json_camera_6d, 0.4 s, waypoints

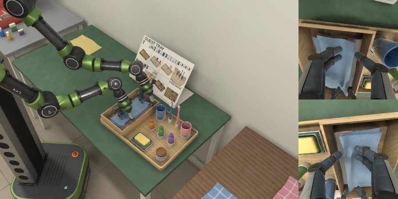R -130 108 1606, 0 69 72, -74 -49 47, 30, tips 0 -25 146, 12 23 147, -12 23 147. L -16 17 1694, 1 69 72, 74 48 -47, 30, tips 0 24 146, 12 -23 147, -12 -23 147. Base. Camera 1312, 0 -69 -72
{"right": {"position": [-0.130, 0.108, 1.606], "rotation": [-0.675, 0.530, -0.513, -0.738, -0.488, 0.466], "gripper": 0.030, "thumb": [0.000, -0.025, 0.146], "index": [0.012, 0.023, 0.147], "middle": [-0.012, 0.023, 0.147]}, "left": {"position": [-0.016, 0.017, 1.694], "rotation": [0.678, -0.531, 0.508, 0.735, 0.485, -0.473], "gripper": 0.030, "thumb": [0.000, 0.024, 0.146], "index": [0.012, -0.023, 0.147], "middle": [-0.012, -0.023, 0.147]}, "base": [0.000, 0.000, 0.000]}

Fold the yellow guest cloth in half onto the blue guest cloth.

{"right": {"position": [-0.133, 0.086, 1.587], "rotation": [-0.675, 0.530, -0.513, -0.738, -0.488, 0.466], "gripper": 0.039, "thumb": [0.000, -0.030, 0.146], "index": [0.012, 0.028, 0.147], "middle": [-0.012, 0.029, 0.147]}, "left": {"position": [-0.019, -0.004, 1.674], "rotation": [0.678, -0.531, 0.509, 0.735, 0.485, -0.473], "gripper": 0.039, "thumb": [0.000, 0.029, 0.146], "index": [0.012, -0.029, 0.147], "middle": [-0.012, -0.028, 0.147]}, "base": [0.000, 0.000, -0.001]}
